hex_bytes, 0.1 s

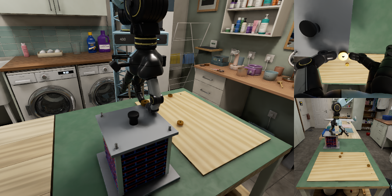R -4 239 436, 0 100 0, -45 -1 90, 33, tips 0 -29 158, 30 124 157, 0 27 160, -30 124 157. Base. Camera 413, 0 44 90, 100 -1 0

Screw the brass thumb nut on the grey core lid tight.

800800800800800800CFD8008277FC8008008008007D7802800800800800800800
